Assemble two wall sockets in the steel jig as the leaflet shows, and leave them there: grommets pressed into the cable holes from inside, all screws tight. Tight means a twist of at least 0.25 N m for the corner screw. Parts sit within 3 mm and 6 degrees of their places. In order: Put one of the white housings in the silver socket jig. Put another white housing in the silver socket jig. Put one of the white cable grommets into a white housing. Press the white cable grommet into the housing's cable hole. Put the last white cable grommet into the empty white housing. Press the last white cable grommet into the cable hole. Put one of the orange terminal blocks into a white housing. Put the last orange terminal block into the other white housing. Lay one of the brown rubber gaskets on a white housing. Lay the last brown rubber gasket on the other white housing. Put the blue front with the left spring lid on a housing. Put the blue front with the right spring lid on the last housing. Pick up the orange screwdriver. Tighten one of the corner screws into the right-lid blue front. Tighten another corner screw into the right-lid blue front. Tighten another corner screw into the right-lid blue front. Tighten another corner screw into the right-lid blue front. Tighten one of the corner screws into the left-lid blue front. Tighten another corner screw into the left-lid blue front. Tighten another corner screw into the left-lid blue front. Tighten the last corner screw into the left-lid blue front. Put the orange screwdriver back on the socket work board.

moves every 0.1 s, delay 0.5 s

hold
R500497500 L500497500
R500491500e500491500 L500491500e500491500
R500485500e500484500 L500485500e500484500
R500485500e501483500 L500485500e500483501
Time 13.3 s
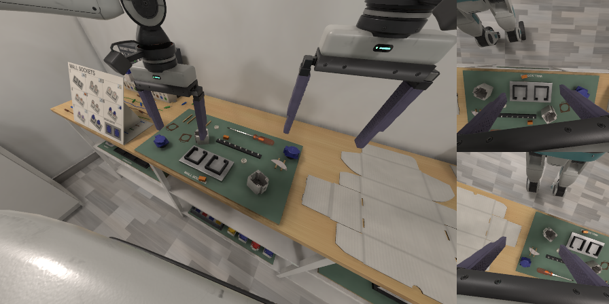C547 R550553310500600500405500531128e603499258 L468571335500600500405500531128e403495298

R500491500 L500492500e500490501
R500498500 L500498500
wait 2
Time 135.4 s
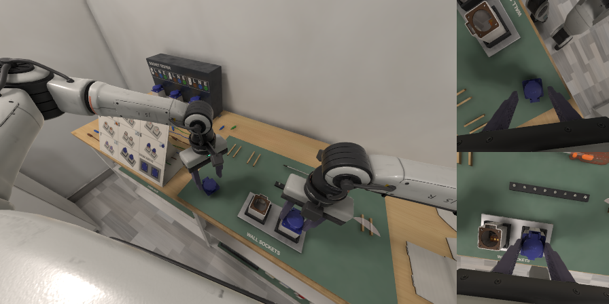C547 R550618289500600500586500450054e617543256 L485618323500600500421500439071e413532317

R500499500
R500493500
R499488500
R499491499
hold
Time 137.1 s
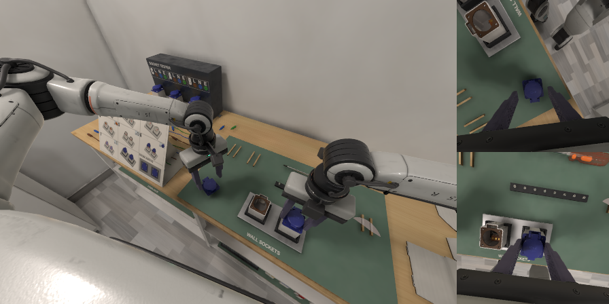C547 R549616289500600500586500450054e617543256 L485618323500600500421500439071e413532316

R500498501
R500489501
R500478500
R501474500
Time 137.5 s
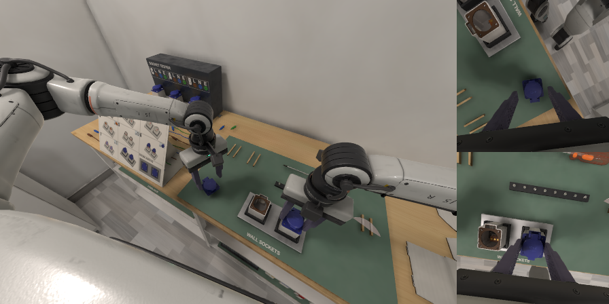C547 R549618289500600500587500450057e617544256 L485618323500600500421500439071e413532316

R500477500
R500487500
R500496500e501493500
Re500496500 Le501496500
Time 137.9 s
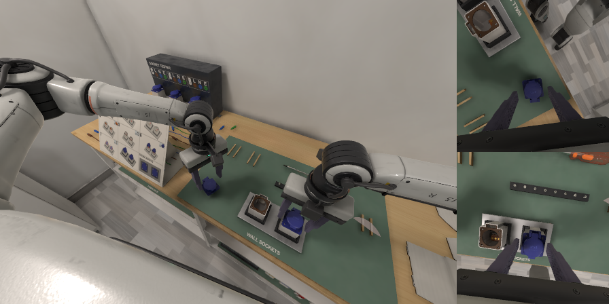C547 R549616289500600500587500450066e617543256 L485618323500600500421500439071e413532316

hold
hold
L500511500
L499521501500499500500
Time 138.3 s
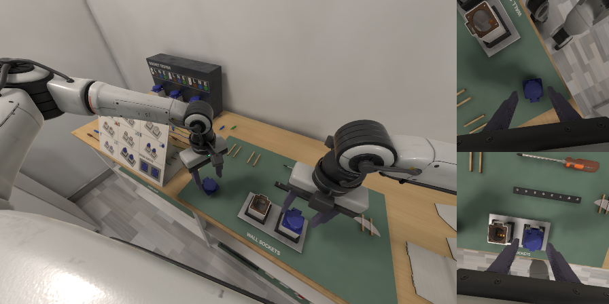C547 R549606289500600500586500450066e617538256 L485618323500600500421500439071e413532317

L499523500
L500519500
L501511500
hold
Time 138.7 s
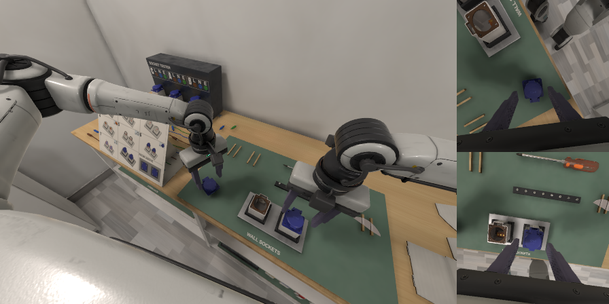C547 R549606289500600500586500450066e617537256 L485618323500600500421500439071e413530317

hold
L500500500500500500460
L500500500500500500460
L500500500500500500460
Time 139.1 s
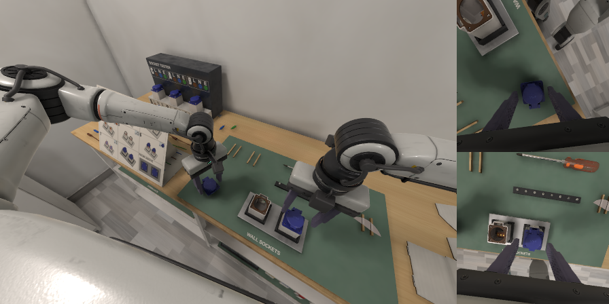C547 R549606289500600500586500450066e617537256 L485627324500600500421500438071e414535317

hold
L500500500500500500460
L500500500500500500490
L500500500500500500490
L500500500500500500490
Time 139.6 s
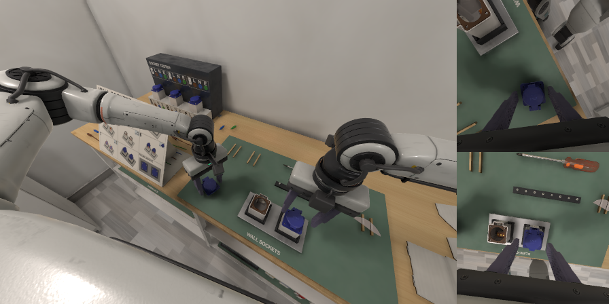C547 R549606289500600500586500450066e617537256 L485628323500600500421500438071e415535317

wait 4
R519501493 L502483499501502500500
R539503486 L508467496501507500500
R551504480 L525466487503520500500
R555504478 L540475479504532501500
R557505479 L546481475505538501500e546486511
R558505479 L548483475505540500500e547486508
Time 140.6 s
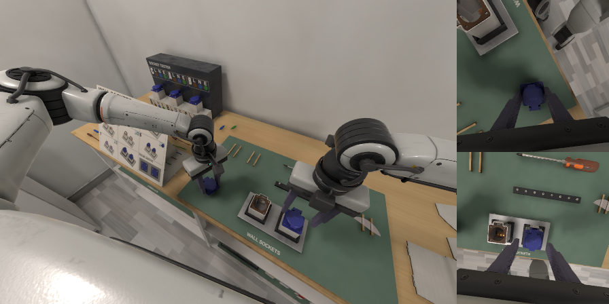C547 R549606289500600500586500450066e617537256 L485628323500600500421500438054e415535317

R558504478 L548483475505540500500
R556504479 L547483475505539500500
R550504481 L544485477505535500500
R541503485 L537490480504530499500
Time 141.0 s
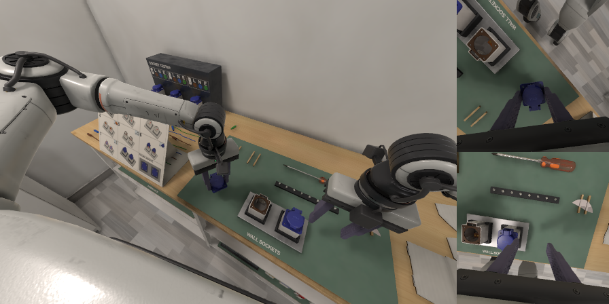C547 R570607281500600500586500450066e629538235 L495615318500600504407502463054e422529319

R523502491 L523502488502519499500
R507501497 L509512495501508499500
L502511499
hold
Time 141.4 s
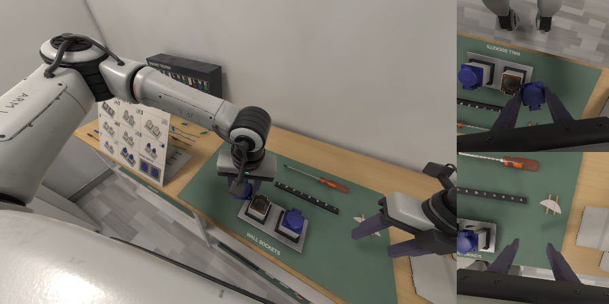C547 R595610271499600500587500450066e635538208 L516608307504599511403501523054e443524322

R500500500
hold
L499501500
L499505500500499501500
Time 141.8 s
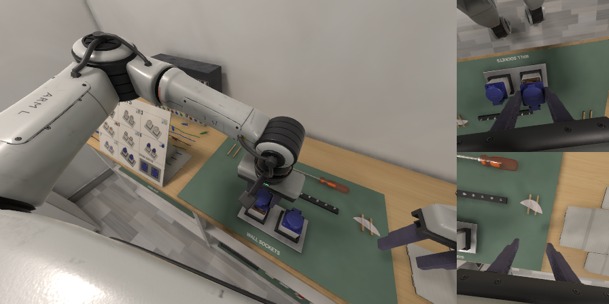C547 R606611267500600500587500450066e634538197 L527608301508599513414500551054e454525321

L500509500499499501500
L501510501497499502500
L501509501495500502500
L500509501493500504500
L501509501492500505500
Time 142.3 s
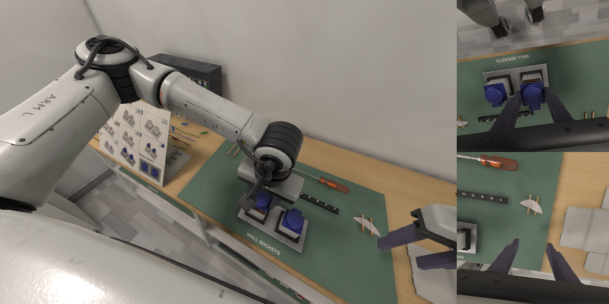C547 R606611267500600500587500450066e634538198 L527609301508599513414500551054e454525321

L501509501494500504500
L500509501497500501500
L500505500499500500500
L500502500
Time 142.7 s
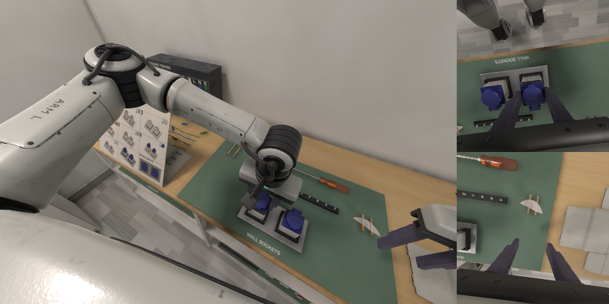C547 R606611267500600500586500450066e634538198 L527613301505599509413500550054e455528321

hold
hold
L500503500
L500507500
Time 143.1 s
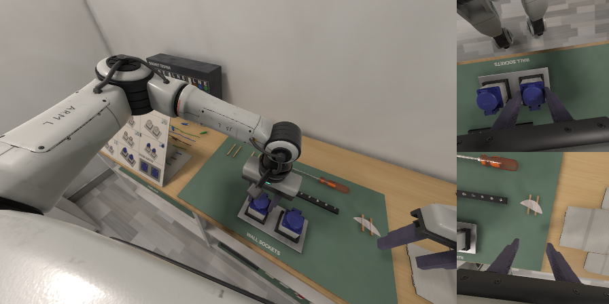C547 R606611267500600500587500450066e634538198 L527617302500600500413500550054e457532321

L500509500
L500511500
hold
hold
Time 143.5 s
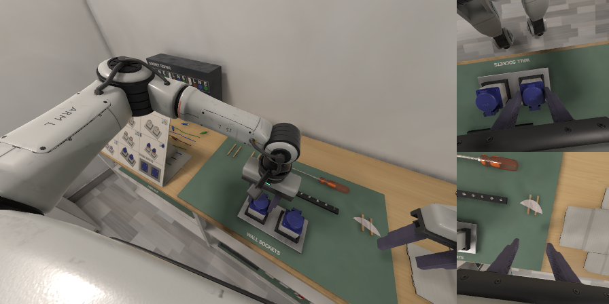C547 R606611267500600500587500450066e634538198 L527618302500600500413500550054e457532321

L500506500
L500500500
L500494500
L500489500
L500491500
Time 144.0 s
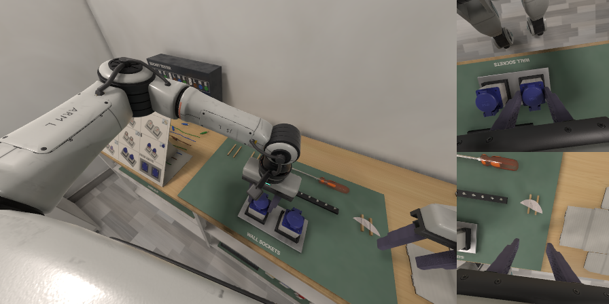C547 R606611267500600500586500450066e634538198 L527618302500600501413500550054e457533321

hold
hold
R500500500 L500502500
L500506500
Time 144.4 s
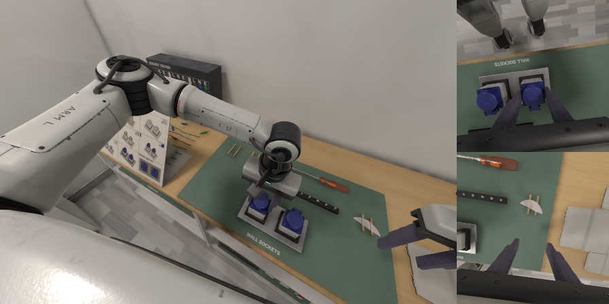C547 R606611267500600500587500450066e634537198 L527616301500600500413500550054e457532321

L500508500
L500507500
L500504500
L500501500500500500512
hold
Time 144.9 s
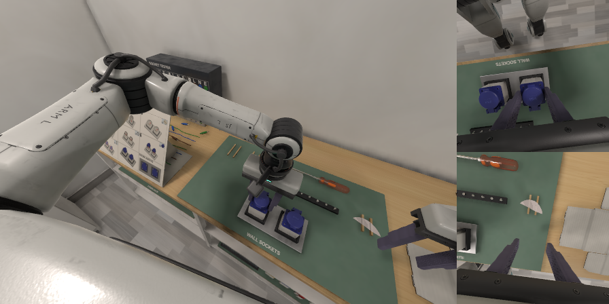C547 R606611267500600500586500450066e634538198 L527615302500600500413500550054e456531321

hold
hold
hold
hold
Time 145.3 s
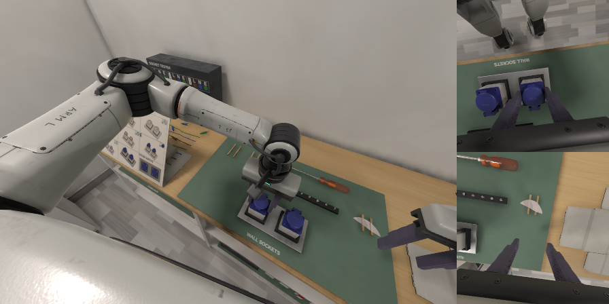C547 R606611267500600500586500450066e634538198 L527618302500600500413500550054e457533321

L500499500e500497500
L500489500e500489499
L500478500e499487499
L500474500e497486499
L500476500e498488499
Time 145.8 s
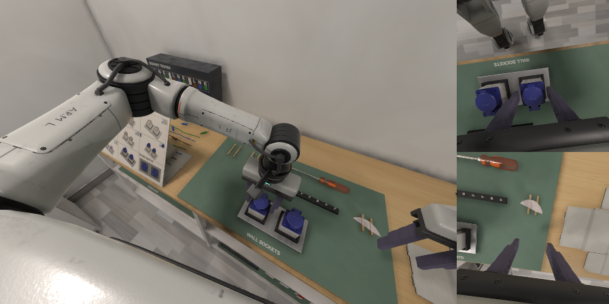C547 R606611267500600500586500450066e634538198 L527618302500600500413500550066e457533321

L500487500e500493499
L500496500e499498500
hold
hold
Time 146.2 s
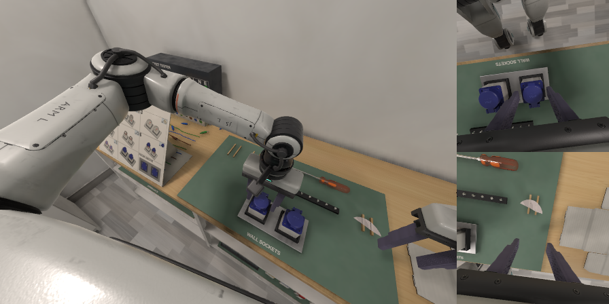C547 R606610267500600500587500450066e634537198 L527613302500600500413500550066e456529321

R500500501 L499500501 B500500499
R499500502 L498500501500499500500 B500500497
R498500503 L498500501 B500500494
R498500504500499500500 L498500501500499500500 B500500490
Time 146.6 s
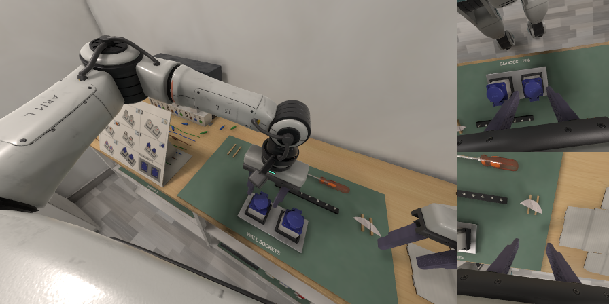C547 R606611267500600500586500450066e634537198 L527606302500600500413500550066e456525321

R498500505500498500500 L496500501 B500500487
R497500506500498500500 L494500501500498500500 B500500485
R496500508500498500500 L493500502500497500500 B500500483
R494500511500497500500 L492500503500497500500 B500500480
R493500512500497500500 L490500503500497500500 B500500479
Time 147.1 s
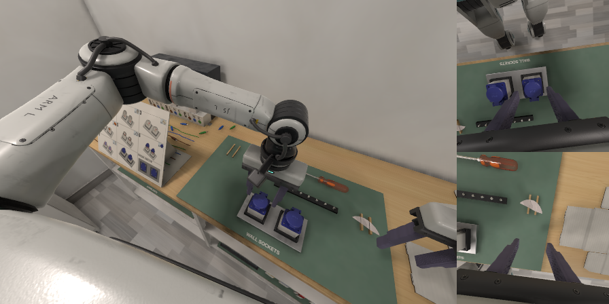C547 R606611268500600500587500450066e634538199 L527606302500600500413500549066e455526321

R493500513500497500500 L489500503500497500500 B500500478
R492500514500496500500e500498517 L488500503500496501500 B500500478
R491500515501496500500e500496517 L487501503500496501500 B500500478
R491500515501496500500e498500518 L487501503500496500500 B500500479
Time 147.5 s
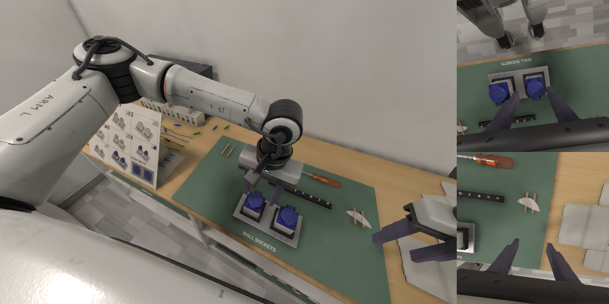C547 R604611271500600500588500452066e635538202 L524606303500600500412500547066e452525321

R490500515500496500500e499500518 L487500503500496500500 B500500481
R490500514500496500500e498501517 L487499503500496500500 B500500482
R491500513500496500500e498500516 L488500502500496500500 B500500484
R492500511500496500500 L490500502500497500500 B500500487
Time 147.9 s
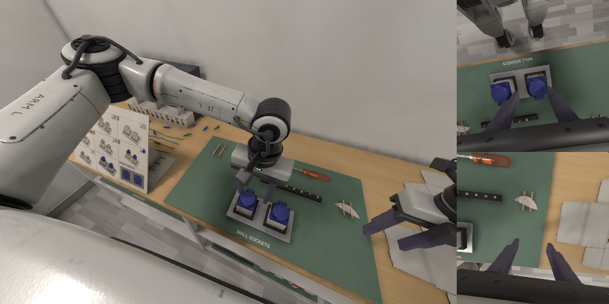C547 R601611276500600499590500457066e635538210 L520607304500600500409500542066e448525322

R493500511500497500500 L490500502500497500500 B500500490
R494500509500498500500 L491500501500497500500 B500500493
R495500507500498500500 L493500501 B500500496
R496500505 L495500501500499500500
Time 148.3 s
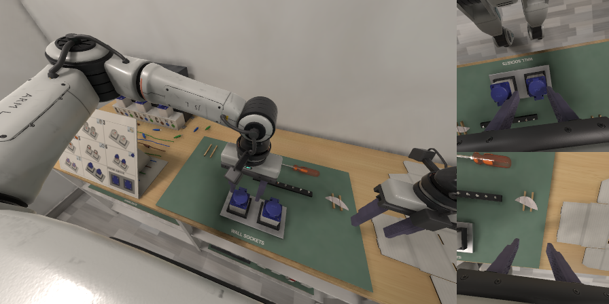C547 R597611283500600500593500463066e634538218 L514606305500600500407500536066e442525322

R497500504500499500500 L496500501499499500500
R497500504 L497500500499499500500
R498500502500499500500
hold
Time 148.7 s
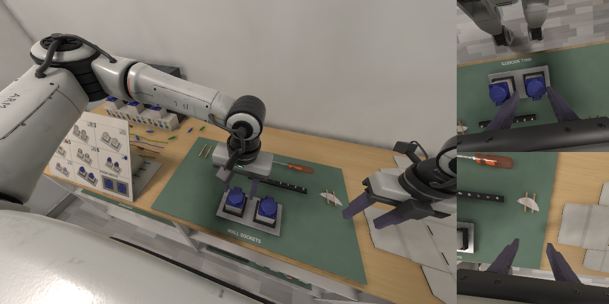C547 R594611287500600500594500467066e633538224 L509606306500600500405500532066e437525321

hold
R500500500 L515501515500485497460
L530502532499470493460
L539503541499462491460
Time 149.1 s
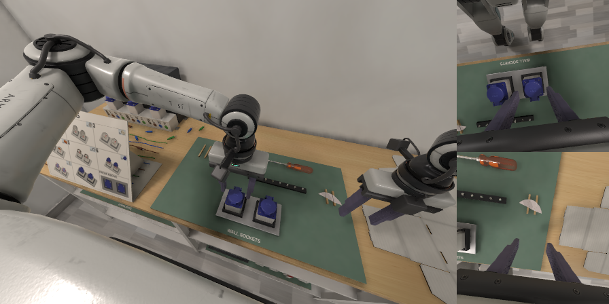C547 R592611289500600499595500469066e632538226 L508606306500600499405500530066e435525321

L543503545500458491500
L545502547500456490460
L545502548500456489476
L544502549500456489500e530506499
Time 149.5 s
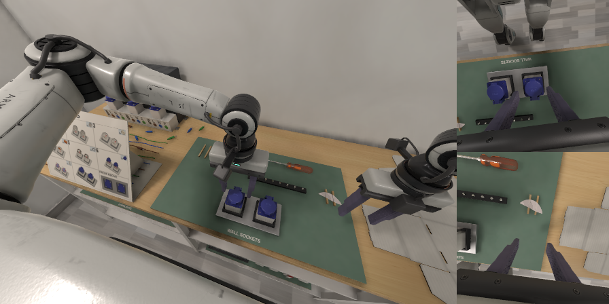C547 R592611290500600499595500469066e632538227 L510606309502600500402502522066e436526322

L543503548500456490500e535506497
L539512545501459491500e537512495
L533523538501466492500e534518493
L520534524501479494500e522520494
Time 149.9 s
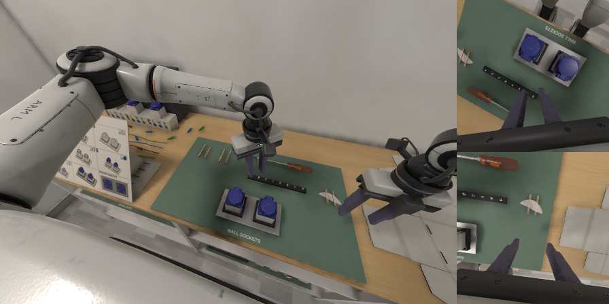C547 R592611290500600499595500469066e632538227 L528608328514599503409514461026e444530322

L508537509e509520496
L502524502
L500509500
hold
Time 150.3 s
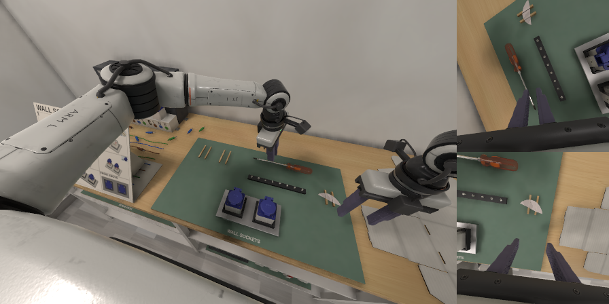C547 R592612290500600500595500469066e632538227 L546612348522596514453523415017e459535321

hold
L502509501
L505517502
L505519502
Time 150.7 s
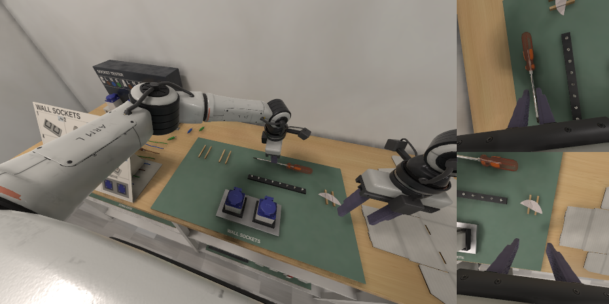C547 R592611290500600500595500469066e632538227 L552625354524595519471525408017e466542319

L504514502
L501507501
L500502500
hold
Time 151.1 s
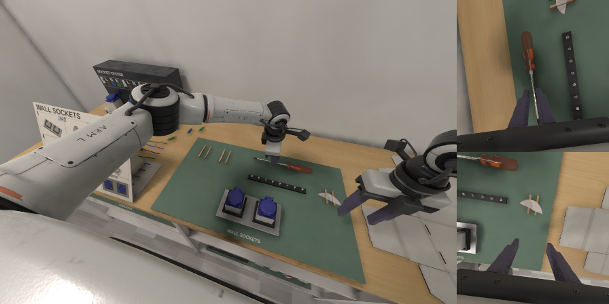C547 R592612290500600499595500469066e632538227 L552626354524595519471526408017e466543318

L500500500500500500483
hold
hold
hold
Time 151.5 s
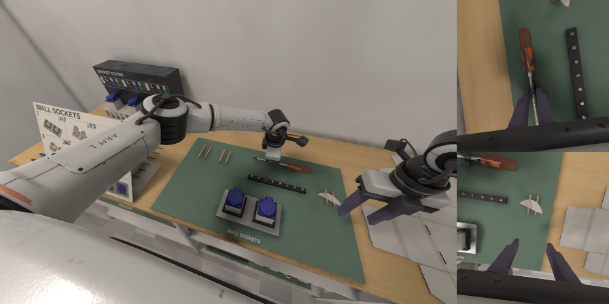C547 R592612290500600499595500469066e632538227 L553632355524595519471526408017e469547317

hold
hold
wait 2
R486493506500484500480 L500480500
R472486513500467500500 L499460499499500497500
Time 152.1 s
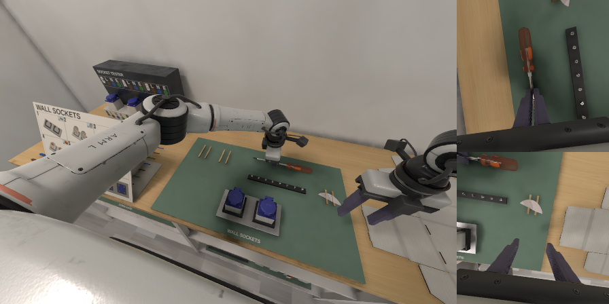C547 R592612290500600499595500469066e632538227 L553632355524595519471526408005e469547317

R465482516500459500500 L496451494496500487500
R463482515500458500500 L491455488492500477500
R463481516500458501500 L488463484489500470500
R464481516500457501500 L487472481488501467500
R464482516500457500500 L486476481489501466500
R463482516500457500500 L485475481489500465500
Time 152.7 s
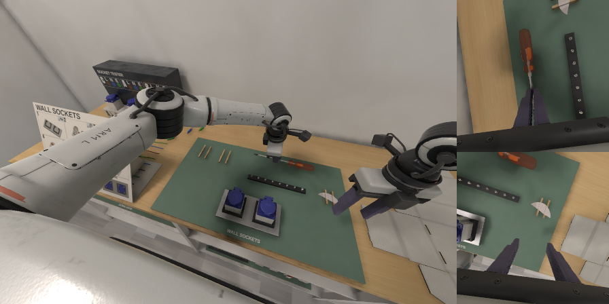C547 R586609292500600500600500493066e630538232 L553624355526595519471526408005e466543318

R463482516500457501500 L484475482488500465500
R464482515500457501500e475489527 L483475484488500466500
R466482515501459501500 L483475485489500467500e469554463
R467483515501460500500 L482476486490500468500
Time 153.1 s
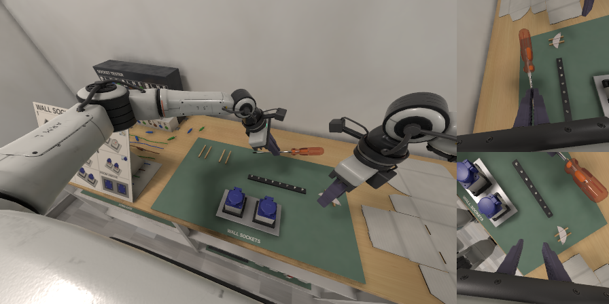C547 R570600299500600500584500555046e624535247 L549607348561579507481523405005e436545322

R466483515500460500500 L481475486490500468500
R464482516500458500500 L480475486490499467500
R464482516500457500500 L484483492493499477500
R464482516501457501500 L493494496497500490500
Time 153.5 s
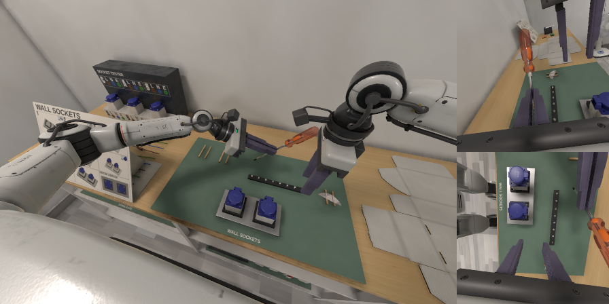C547 R554592306500600499533501595046e613531260 L542596340592539496490513401005e412564310

R466483515500459501500 L501500497
R469484515500463500500
R479490509500476500500
R493496503500490500500
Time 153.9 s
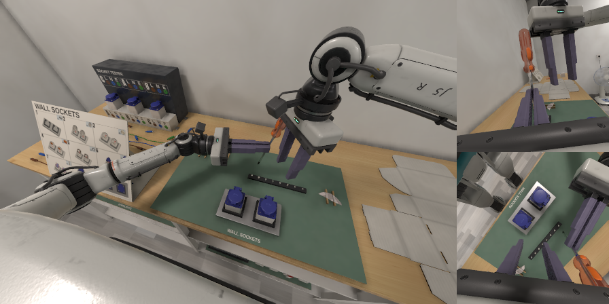C547 R539583313500600499471501596046e600526271 L533584334599492494494502400005e407586292

hold
hold
R506501512501501499500
R512501524500501498500
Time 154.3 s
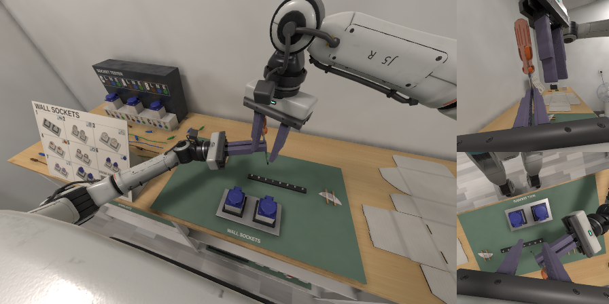C547 R524576320500600500422500562046e585523278 L531583333598483494494500400005e408590289

R514501529500501498500
R513502527
R510505518500501499500
R505507508
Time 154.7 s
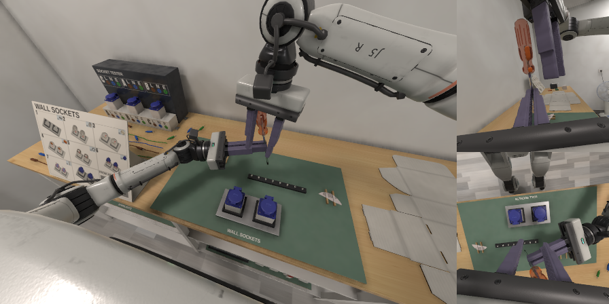C547 R522575321500600500416500555046e583523279 L531583333598483494494500400005e408590289

R501505501
R500502500
R500500500
R500500500500500500460
